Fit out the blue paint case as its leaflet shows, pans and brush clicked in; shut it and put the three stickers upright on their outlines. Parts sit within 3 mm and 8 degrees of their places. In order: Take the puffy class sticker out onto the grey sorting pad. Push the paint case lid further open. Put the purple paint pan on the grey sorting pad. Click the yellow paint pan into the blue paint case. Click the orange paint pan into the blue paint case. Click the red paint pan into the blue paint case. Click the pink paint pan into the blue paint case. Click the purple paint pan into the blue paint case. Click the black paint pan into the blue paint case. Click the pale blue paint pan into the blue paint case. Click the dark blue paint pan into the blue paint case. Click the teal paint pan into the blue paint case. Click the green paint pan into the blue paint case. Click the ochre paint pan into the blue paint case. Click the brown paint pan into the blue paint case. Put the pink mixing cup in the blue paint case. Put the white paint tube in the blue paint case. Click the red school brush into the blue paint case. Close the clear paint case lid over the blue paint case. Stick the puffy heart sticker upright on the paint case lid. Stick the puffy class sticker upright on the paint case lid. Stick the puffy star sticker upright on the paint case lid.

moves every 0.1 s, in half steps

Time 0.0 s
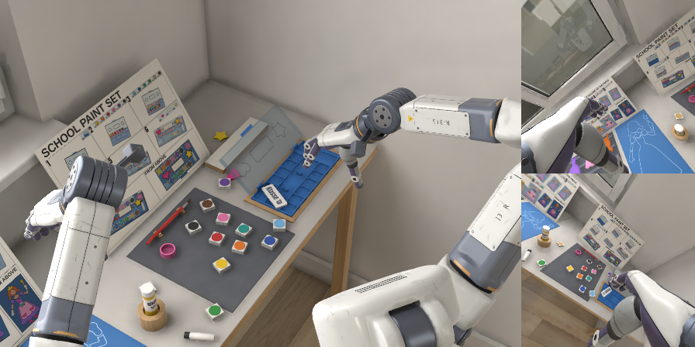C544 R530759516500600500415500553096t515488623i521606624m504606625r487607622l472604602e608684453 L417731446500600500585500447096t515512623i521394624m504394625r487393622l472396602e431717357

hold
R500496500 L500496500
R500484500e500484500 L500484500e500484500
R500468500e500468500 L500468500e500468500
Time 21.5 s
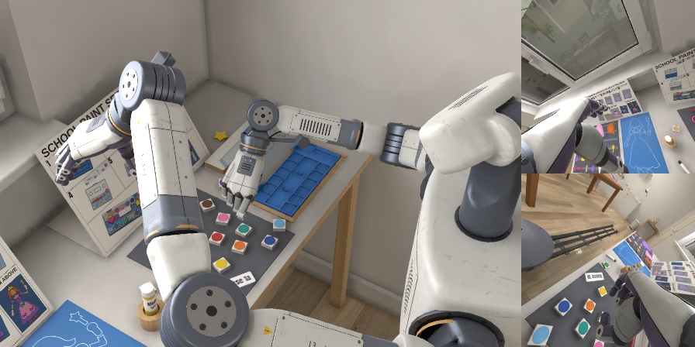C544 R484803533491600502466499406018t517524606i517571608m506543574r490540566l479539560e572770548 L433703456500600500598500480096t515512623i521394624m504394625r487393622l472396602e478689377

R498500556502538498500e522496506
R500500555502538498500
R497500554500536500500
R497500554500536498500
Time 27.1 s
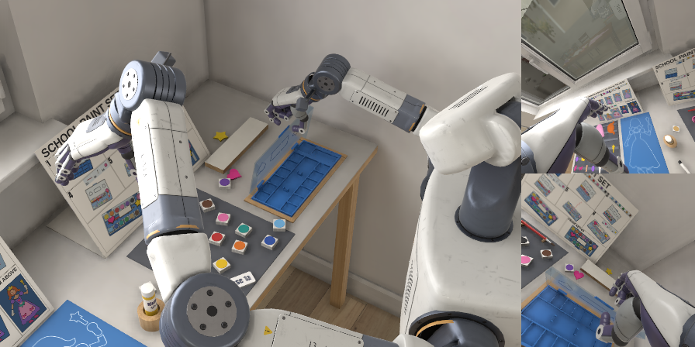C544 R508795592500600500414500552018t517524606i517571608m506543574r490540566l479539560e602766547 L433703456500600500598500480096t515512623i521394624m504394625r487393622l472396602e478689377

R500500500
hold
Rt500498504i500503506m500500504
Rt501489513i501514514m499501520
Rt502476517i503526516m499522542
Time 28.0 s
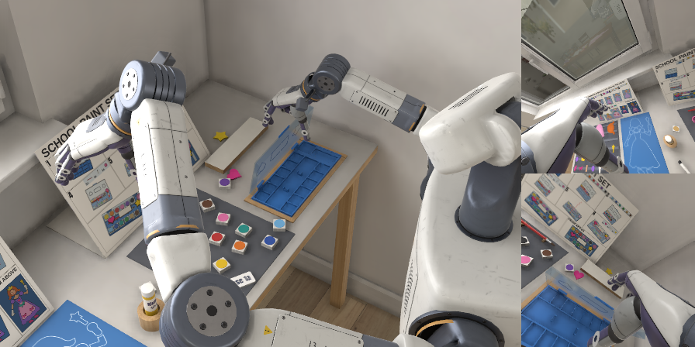C544 R508795592500600500414500552096t516490623i523605624m506601626r490540566l479539560e602766547 L433703456500600500598500480096t515512623i521394624m504394625r487393622l472396602e478689377

hold
hold
hold
R485482495500494500500t500505501i500493501m500494499
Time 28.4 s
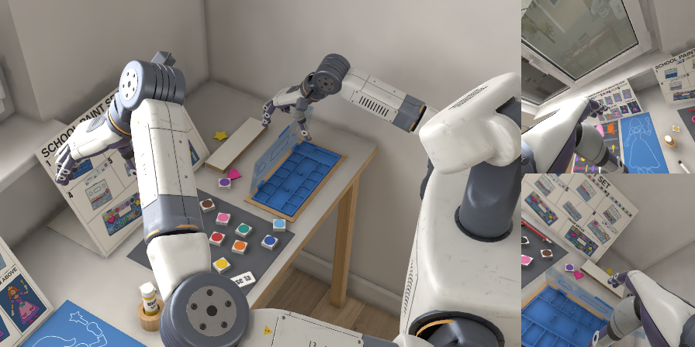C544 R508795592500600500414500551096t515488623i523605624m506606626r490540566l479539560e602766547 L433703456500600500598500480096t515512623i521394624m504394625r487393622l472396602e478689377

R467466491500484500500t500512501i500484501m500488499
R445472483500472500500t500515501i500485501m500489500
R427488477500466500500t500513500i500488500m500487500
R419496477500462500500t500513500i500488500m500488500
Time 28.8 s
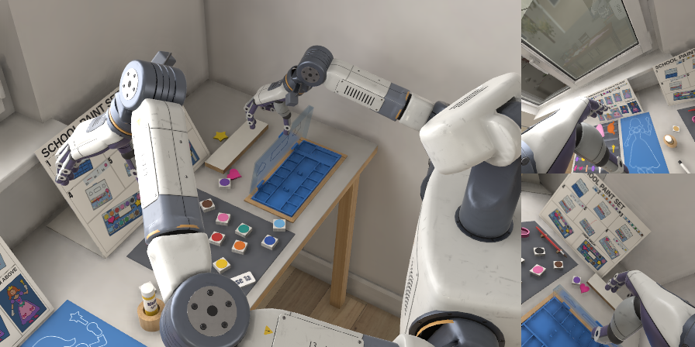C544 R495790588500600500405500532068t515505624i523586625m506590625r490540566l479539560e594761553 L433703456500600500598500480096t515512623i521394624m504394625r487393622l472396602e478689377

R417498477500462500500t500513500i500488500m500488500
R417500475500462502500t500512500i500495500m500488500
R419502475500462502500t500504500i500496500m500495500
R421520474498462502500t500502500m500495500
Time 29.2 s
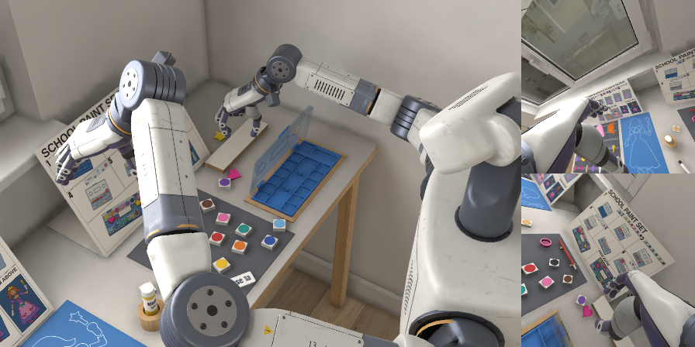C544 R478790583500600500400500504046t515516624i523577625m506578625r490540566l479539560e578759555 L433702456500600500598500480096t515512623i521394624m504394625r487393622l472396602e478688377

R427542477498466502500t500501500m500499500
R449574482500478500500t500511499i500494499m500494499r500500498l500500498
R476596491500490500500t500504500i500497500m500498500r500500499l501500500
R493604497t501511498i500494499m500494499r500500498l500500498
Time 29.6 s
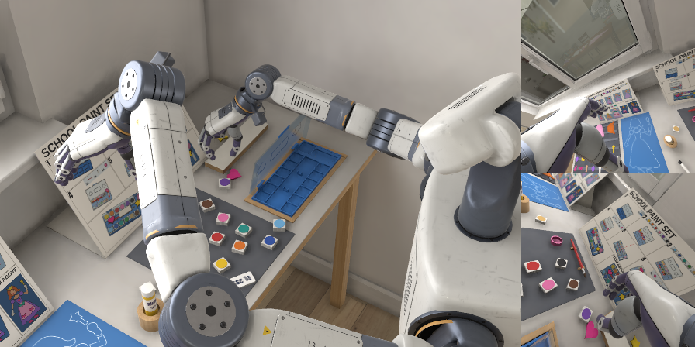C544 R468807580500600499401500490035t515523624i523572625m506574625r490540565l479539559e565764551 L433703456500600500598500480096t515512623i521394624m504394625r487393622l472396602e478689377

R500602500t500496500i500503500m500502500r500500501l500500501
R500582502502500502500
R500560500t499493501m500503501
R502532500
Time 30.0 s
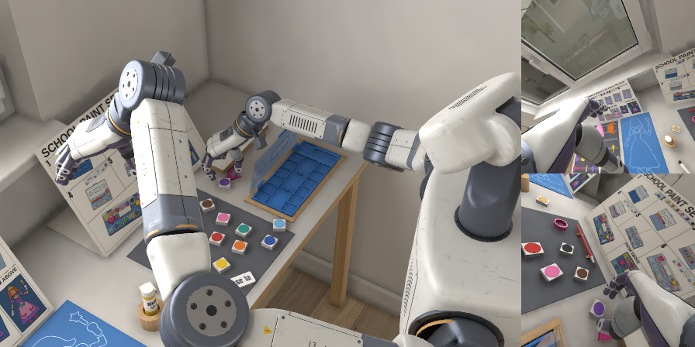C544 R468823580500600500401500490041t515519624i523575625m506575625r490540566l478539560e563769546 L433703456500600500598500480096t515512623i521394624m504394625r487393622l472396602e478689377

hold
hold
hold
R482498502
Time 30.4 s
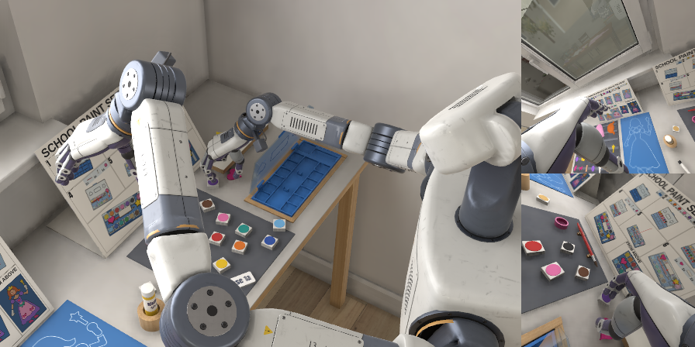C544 R468823581500600500401500490042t515518624i523575625m506575625r490540566l478539560e563770546 L433703456500600500598500480096t515512623i521394624m504394625r487393622l472396602e478689377

R466496501500502500500
R461498500
R467502499500502500500
R482502500500502500500
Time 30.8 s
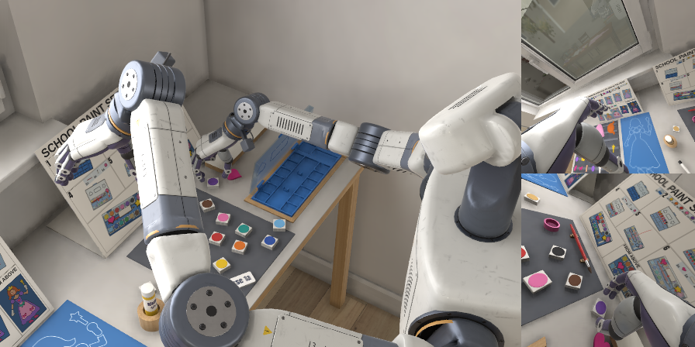C544 R461823581500600500400500491042t515518624i523575625m506575625r490540566l478539560e555768544 L433703456500600500598500480096t515512623i521394624m504394625r487393622l472396602e478689377

hold
hold
hold
R500512502
R502522502
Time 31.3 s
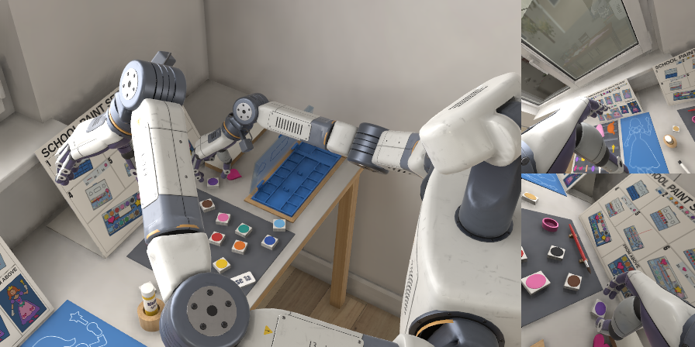C544 R461824581500600500400500492042t515518624i523575625m506575625r490540566l478539560e554768544 L433703456500600500598500480096t515512623i521394624m504394625r487393622l472396602e478689377

R502526502
R500522502
R500514500
hold
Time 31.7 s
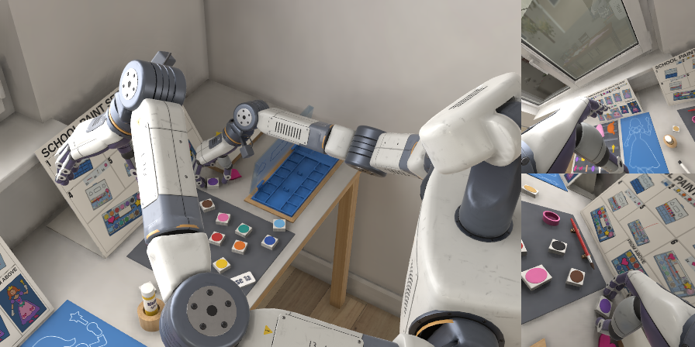C544 R461829581500600500400500492042t515518624i523575625m506575625r490540566l478539560e553769543 L433703456500600500598500480096t515512623i521394624m504394625r487393622l472396602e478689377

hold
hold
Rt500506500i500496500m500495500
hold
Rt500505500i500496500m500495500
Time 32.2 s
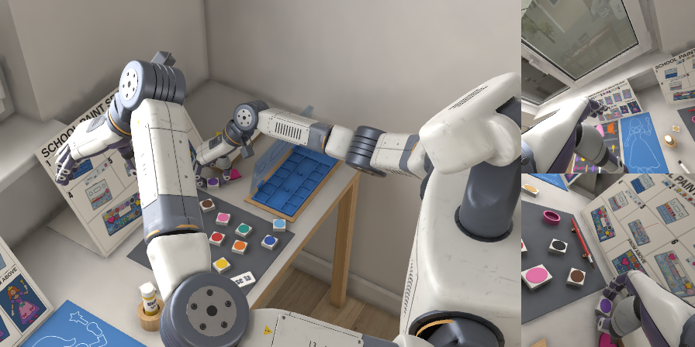C544 R461829581500600500400500492034t515522624i523572625m506571625r490540566l478539560e553769543 L433703456500600500598500480096t515512623i521394624m504394625r487393622l472396602e478689377

Rt500504500i500496500m500495500
Rt500504500m500495500
Rt500504500i500496500m500495500
Rt500499500i500496501m500500499
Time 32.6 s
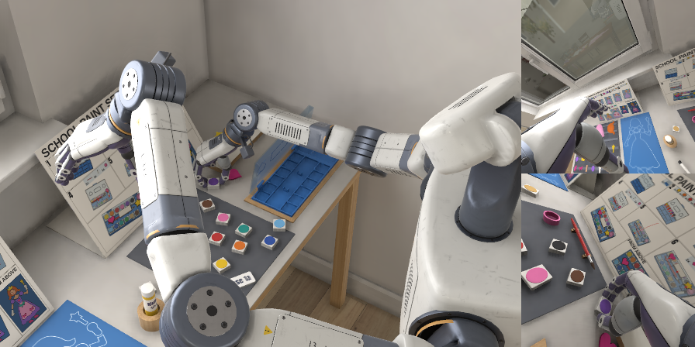C544 R461829581500600500400500492027t515525625i523568625m506567626r490540566l478539560e553769543 L433703456500600500598500480096t515512623i521394624m504394625r487393622l472396602e478689377

Rt500501499i500501500m500498499
Rt500509498i500499499m500495498r500500499l501500499
Rt501518496i499495498m500492498r500500497l501500497
Rt502522494i499491498m499490497
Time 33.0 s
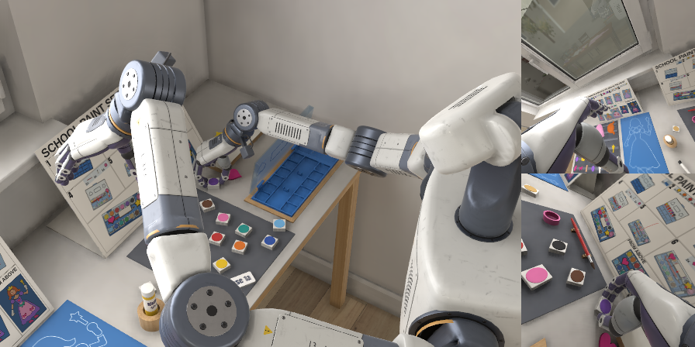C544 R461829581500600500400500492026t515527624i523568625m507567625r490540565l479539558e553769543 L433703456500600500598500480096t515512623i521394624m504394625r487393622l472396602e478689377

Rt501520494m499489496r500500497l501500497
R500492500500502500500i499491498r500500497
R499478496500504500500l500500498
R498470480500508500500r500500497l500500498
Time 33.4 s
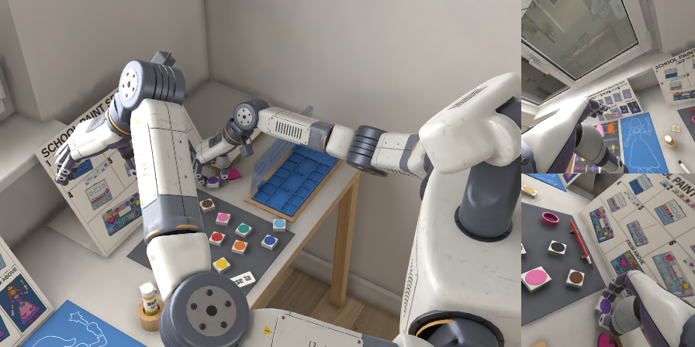C544 R461827581500600500400500493025t515528624i523568625m506567625r490540561l479539555e554769543 L433703456500600500598500480096t515512623i521394624m504394625r487393622l472396602e478689377

R496472454500516500500
R494480428500522500500r500501497l500501498
R493490410500528500500
R491496404500530500500
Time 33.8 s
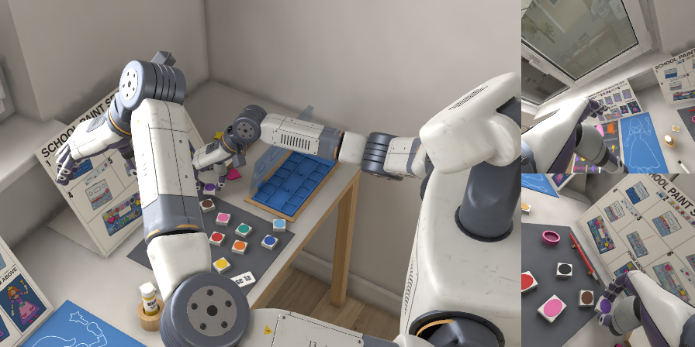C544 R460822567500600501400500508025t515528624i523568625m506567625r491541558l479540553e562774542 L433703456500600500598500480096t515512623i521394624m504394625r487393622l472396602e478689377

R490500400498530500500r499501498l500501499
R490500400498530500500
R491500402500530500500
R491500402500530498500r500502499l500501499
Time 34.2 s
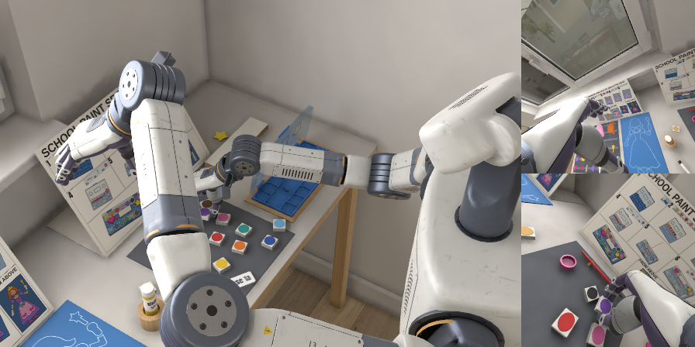C544 R458822546499600500405499530025t515528624i523568625m506567625r490542556l478541552e564782534 L433703456500600500598500480096t515512623i521394624m504394625r487393622l472396602e478689377

R491500402500530498500
R490508408500528500500
R492518424500524500500
R494526446500516500500
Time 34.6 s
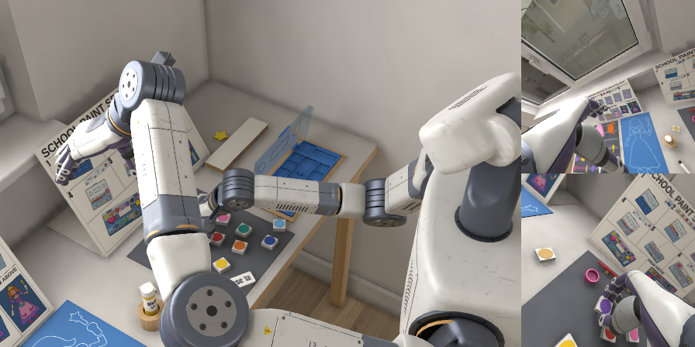C544 R456824526500600500413500549025t515528624i523568625m506567625r490543556l478542551e559790521 L433703456500600500598500480096t515512623i521394624m504394625r487393622l472396602e478689377

R498528474500508500500
R500524492
R500512500
hold
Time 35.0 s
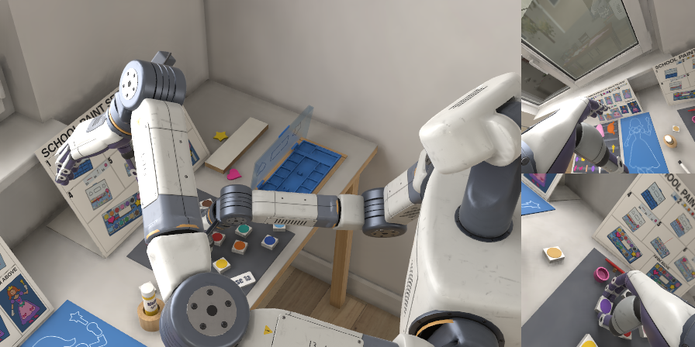C544 R456828523500600500415500552024t515527624i523568625m506567625r490543556l478542551e559792518 L433703456500600500598500480096t515512623i521394624m504394625r487393622l472396602e478688377

hold
hold
Rt500510498i500495499m500494498
Rt500501500i500500501m500499500
Rt500498500i500502500m500502500
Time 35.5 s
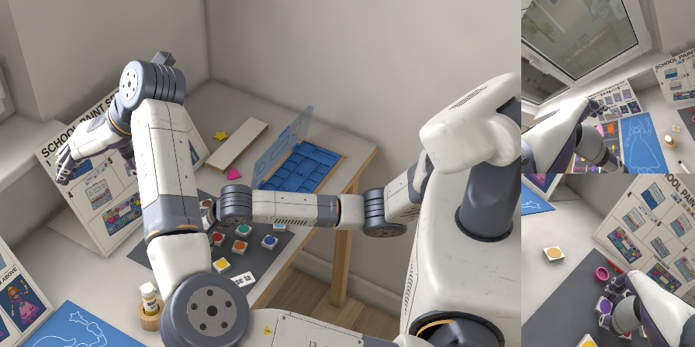C544 R456828523500600500415500552026t515526624i523568626m506567625r490543556l478542551e559792518 L433703456500600500598500480096t515512623i521394624m504394625r487393622l472396602e478689377

Rt500496500i500504500m500504500
Rt500493500i500508500m500508500r500499502l500499501
Rt500493500i500506500m500507500r500496504l501498505
Rt500496500i500503500r500499505l500499503
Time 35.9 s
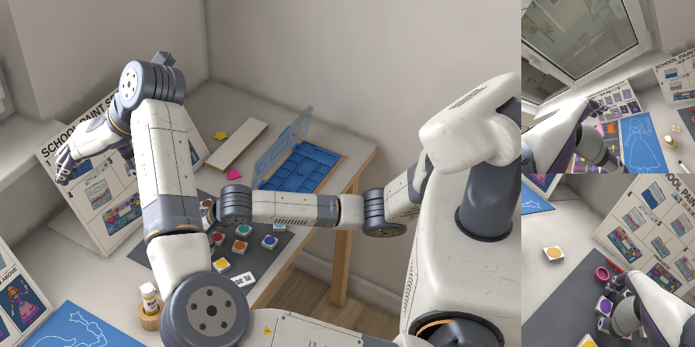C544 R456828523500600500415500552040t515520625i523575626m506574626r490541558l478541553e559792518 L433703456500600500598500480096t515512623i521394624m504394625r487393622l472396602e478689377

Rm500501500r500499503l501499505
Rr500501504l501499504
hold
Rr500501503l500500502
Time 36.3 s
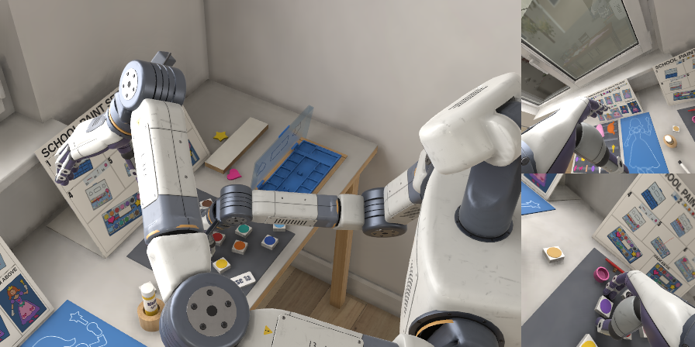C544 R456828523500600500415500552042t515518624i523576626m506576626r490541563l479539558e559792518 L433703456500600500598500480096t515512623i521394624m504394625r487393622l472396602e478689377

Rr500500502
Rl500500501
Rr500499501
Rr500499501
R500486500t500503500i500498500m500498500
R500460500t501509499i500495499m500495499r500500499l500500499
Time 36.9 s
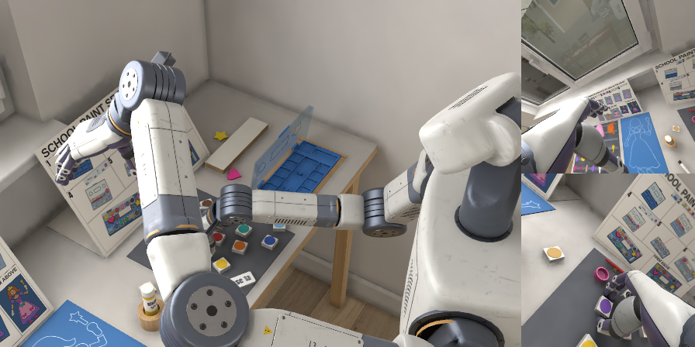C544 R456827523500600500415500552041t515519624i523575626m506575626r490540566l479539559e559791518 L433703456500600500598500480096t515512623i521394624m504394625r487393622l472396602e478689377

R500430500t500503500i500498500m500498500r500500501l501500500
R500410500t500510498i500495499m500495498r500500499l500500499
R506406509t500501500i500499500m500499500r500500501l500500501
R515404521t500509498i500496499m500495499r500500498l500500499
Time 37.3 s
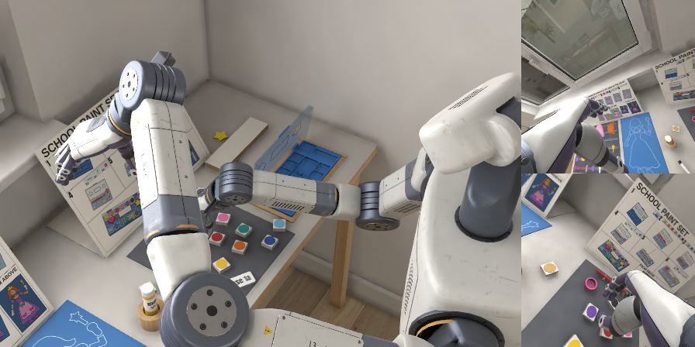C544 R456810524499600500415499552027t515528623i523570625m506570624r490540565l479539559e556789521 L433703456500600500598500480096t515512623i521394624m504394625r487393622l472396602e478689377

R529422541t500499500i500500501m500500501r500500501l500500501
R546446562t500495501
R559470575
R561484581
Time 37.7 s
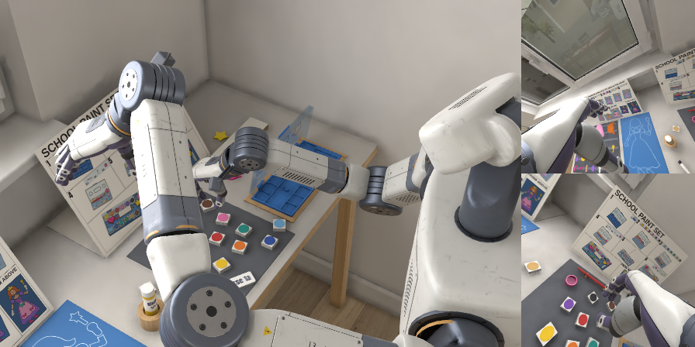C544 R465797535499600500415499552030t515525624i523570626m506570625r490540566l478539560e561785530 L433703456500600500598500480096t515512623i521394624m504394625r487393622l472396602e478689377

R561490583 L500500500
R563492582
R563490582
R563490582
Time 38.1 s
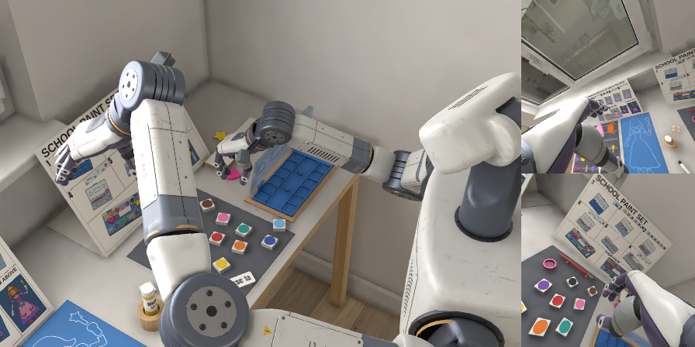C544 R479795553500600500415500552031t515523624i523570626m506570625r490540566l478539560e575781537 L433703456500600500598500480096t515512623i521394624m504394625r487393622l472396602e478689377

R563490584
R563490582
R561490583
R563492582
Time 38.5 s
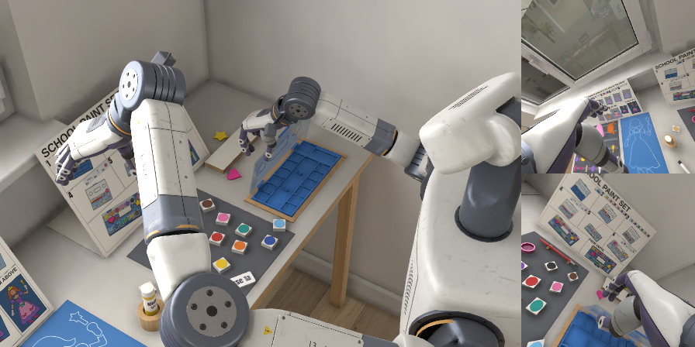C544 R492793571500600500415500552031t515523624i523570626m506570625r490540566l478539560e588776542 L433703456500600500598500480096t515512623i521394624m504394625r487393622l472396602e478689377

R563492581
R560492579
R552494571
R541498555
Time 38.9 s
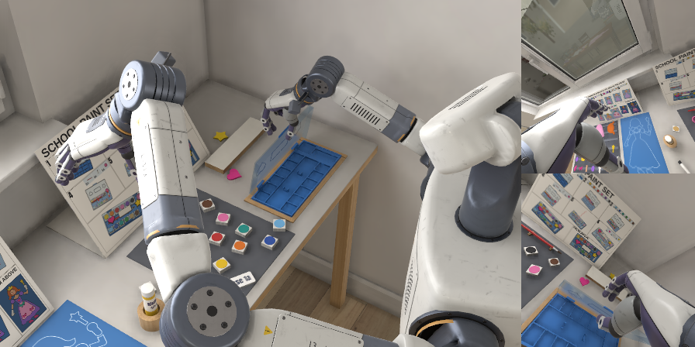C544 R505791587499600500415500552031t515523624i523570626m506570625r490540566l478539560e596773544 L433703456500600500598500480096t515512623i521394624m504394625r487393622l472396602e478689377

R528508537
R512524516
R503532503
R500530498
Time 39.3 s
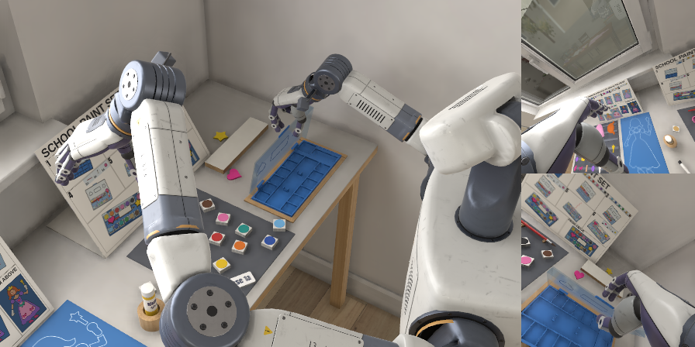C544 R508795592500600500415500552031t515523624i523570626m506570625r490540566l478539560e598773543 L433703456500600500598500480096t515512623i521394624m504394625r487393622l472396602e478689377

R500522498
hold
R500502500
hold
hold
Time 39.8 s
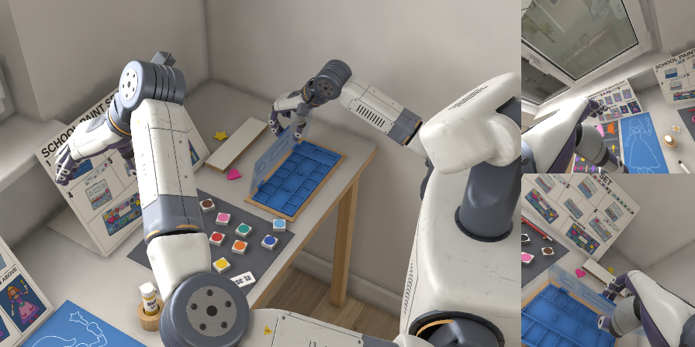C544 R508798592500600500415500552031t515523624i523570626m506570625r490540566l478539560e598774542 L433703456500600500598500480096t515512623i521394624m504394625r487393622l472396602e478689377

R478498513
R457498526
R450502531
R455510528
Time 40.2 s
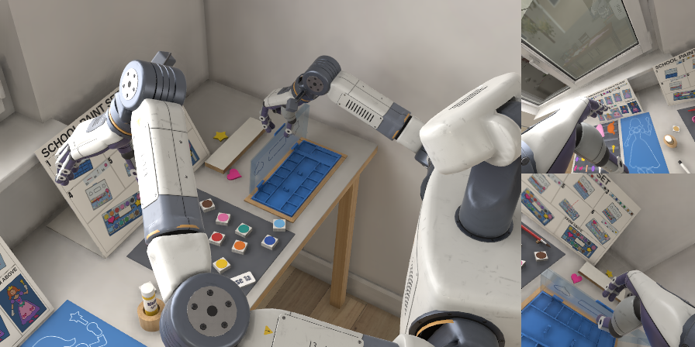C544 R501798596500600500415500552032t515523624i523570626m506570625r490540566l478539560e591772545 L433703456500600500598500480096t515512623i521394624m504394625r487393622l472396602e478689377

R458514525
R462516523
R462520523
R463526520
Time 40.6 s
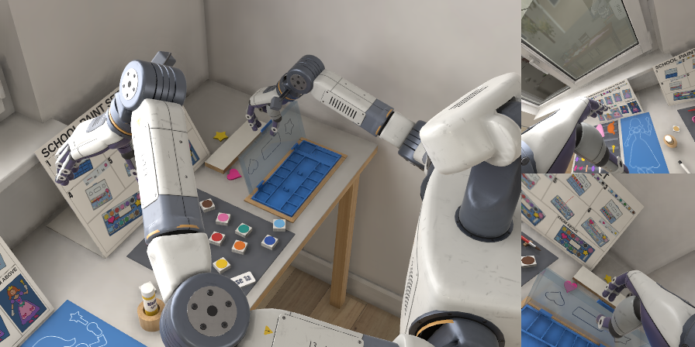C544 R493802601500600500415500552032t515523624i523570626m506570625r490540566l478539560e582771548 L433703456500600500598500480096t515512623i521394624m504394625r487393622l472396602e478689377

R465530520
R467530519
R475528516
R480524511
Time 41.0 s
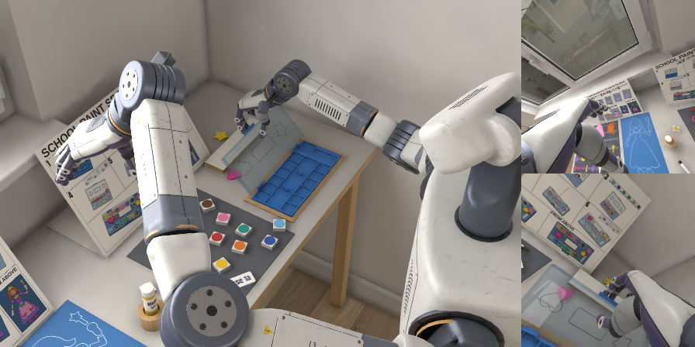C544 R486808605500600500415500552032t515523624i523570626m506570625r490540566l478539560e574770547 L433703456500600500598500480096t515512623i521394624m504394625r487393622l472396602e478689377

R480514511
R478500513
R486472509
R497452503
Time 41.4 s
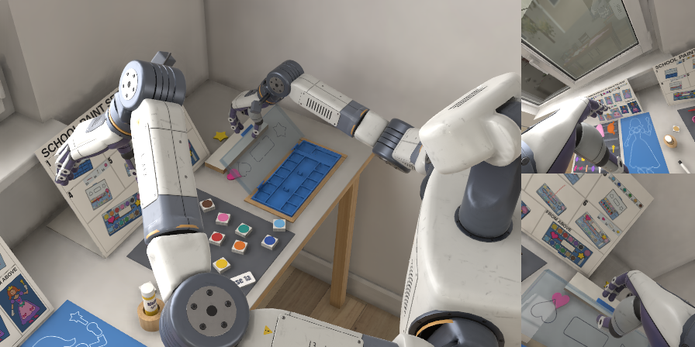C544 R482808607500600500415500552032t515523624i523570626m506570625r490540566l478539560e569769548 L433703456500600500598500480096t515512623i521394624m504394625r487393622l472396602e478689377

R502462502
R500484500
hold
hold
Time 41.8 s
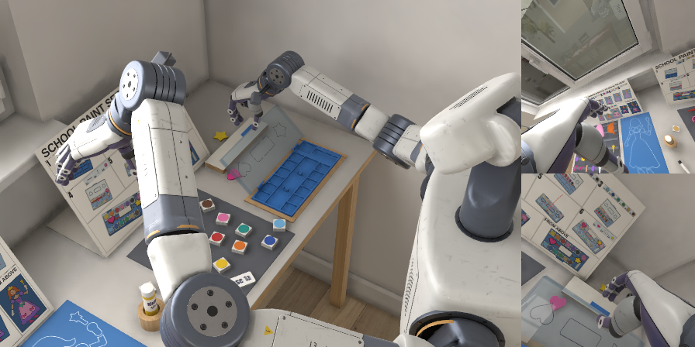C544 R482802608500600500415500552032t515523624i523570626m506570625r490540566l478539560e569768549 L433703456500600500598500480096t515512623i521394624m504394625r487393622l472396602e478689377

R499482484500502500500t500495500i500505500m500505500
R496464464500504500500
R494474434500508500500m500504500
R491500410500510498500
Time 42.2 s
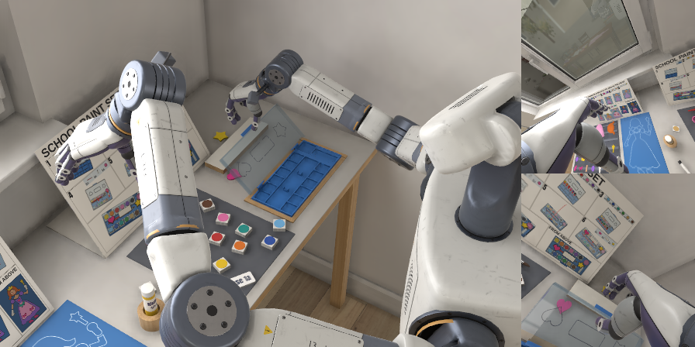C544 R481798600499600500417499555041t515519624i523575626m506575625r490540566l478539560e572769548 L433703456500600500598500480096t515512623i521394624m504394625r487393622l472396602e478689377

R488518396500510498500
R485522395500510500500
R487524392498510500500
R487522392498510500500
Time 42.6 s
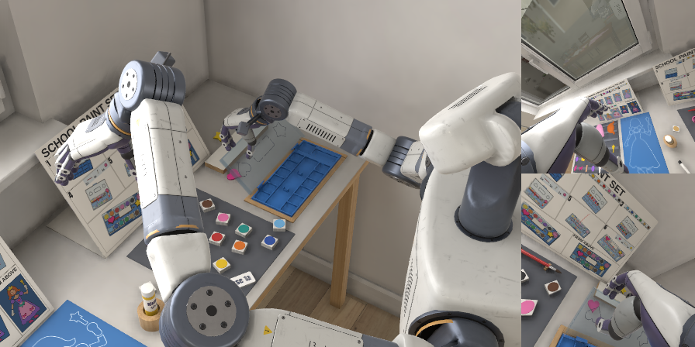C544 R479802578500600500421499561041t515518624i523575626m506575625r490540566l478539560e574778541 L433703456500600500598500480096t515512623i521394624m504394625r487393622l472396602e478689377

R487522392500510500500
R487522392500512498500
R487524392498512498500
R485522393498510500500
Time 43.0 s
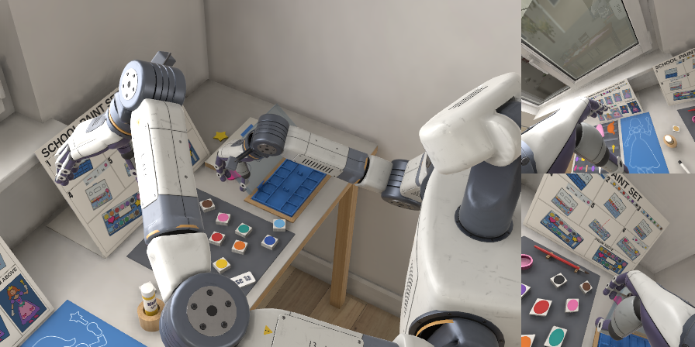C544 R476807555500600500427500568041t515518624i523575626m506575625r490540566l478539560e572786531 L433703456500600500598500480096t515512623i521394624m504394625r487393622l472396602e478689377

R487522394500510500500
R487522394500510498500
R487524392500510498500
R486524397500510500500
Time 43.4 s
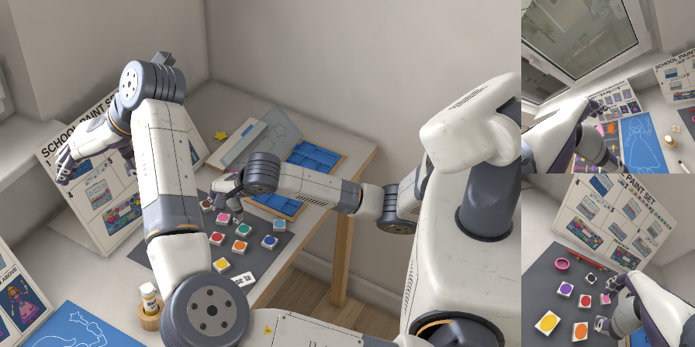C544 R473811532500600500432500573041t515518624i523575626m506575625r490540566l478539560e568793519 L433703456500600500598500480096t515512623i521394624m504394625r487393622l472396602e478689377

R487530403500510500500
R489536412500508500500
R494544442500506500500
R498544472
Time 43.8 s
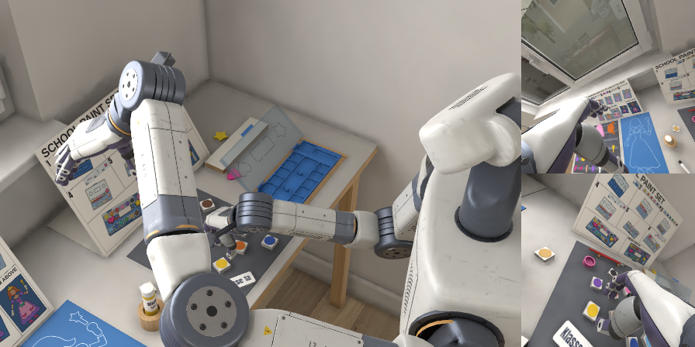C544 R471819514500600500437499577041t515518624i523575626m506575625r490540566l478539560e565797508 L433703456500600500598500480096t515512623i521394624m504394625r487393622l472396602e478689377

R500528492
hold
hold
R498500500
hold
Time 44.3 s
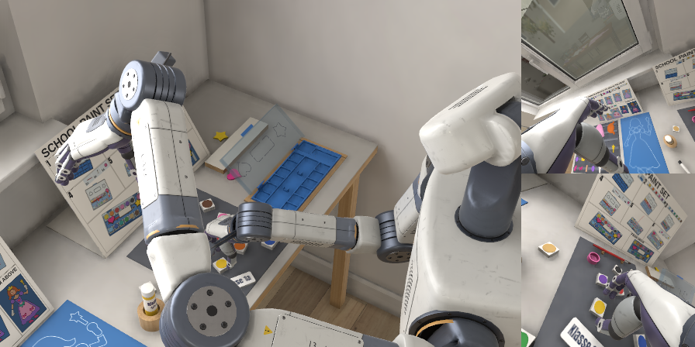C544 R471823513500600500437500578041t515518624i523575626m506575625r490540566l478539560e566798507 L433703456500600500598500480096t515512623i521394624m504394625r487393622l472396602e478689377

R500502500
R500512500
R498522498500502500500
R498526498
